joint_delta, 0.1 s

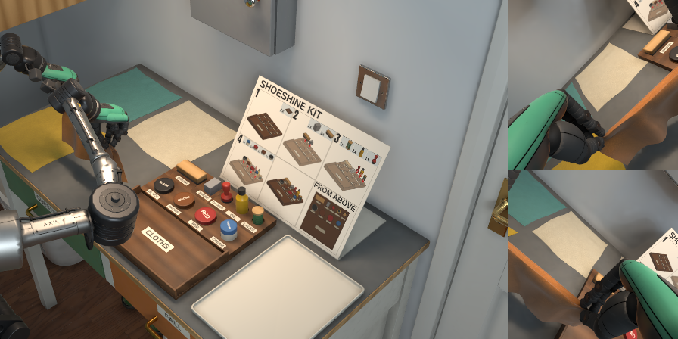R joints 85 18 -73 100 45 -89 65, 522 53 185, 1 0 -100, 99 16 1, 0, tips 16 30 124, 24 44 123, 6 44 123, -11 43 56, -22 42 51. L joints 39 40 -11 116 43 -97 18, 519 253 185, -1 0 -100, -99 15 1, 0, tips 15 -36 124, 22 -47 125, 3 -46 123, -10 -43 56, -22 -42 51. Torso joints 241. Base. Camera -69 -1127 1172, 51 57 -65, 74 -67 1

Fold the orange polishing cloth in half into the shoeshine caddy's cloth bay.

R494526506527503497498500t501525491i495492496m499491495r500500500l501499500 L504491487515490490517500t503474489i497511495m503508496r499500500l500500500 B500500500
